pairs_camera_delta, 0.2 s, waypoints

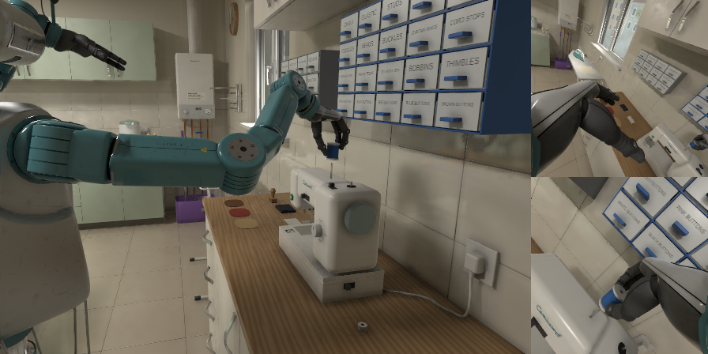R 184 -81 999, 26 90 36, 82 -40 41, 32, tips 15 22 124, 21 70 125, 4 69 125. L -419 -321 998, 88 47 4, -2 13 -99, 96, tips 15 12 123, 21 -106 124, 4 -106 125. Camera 503, 0 -98 -21

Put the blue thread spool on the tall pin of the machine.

R: position x=-1 y=+3 z=+0 rotation rx=+0.5 ry=+0.2 rz=-0.8 grip=-14 thumb thumb_x=+0 thumb_y=+10 thumb_z=-2 index index_x=+0 index_y=-7 index_z=-1 middle middle_x=+0 middle_y=-2 middle_z=+0 | L: position x=+0 y=+0 z=+0
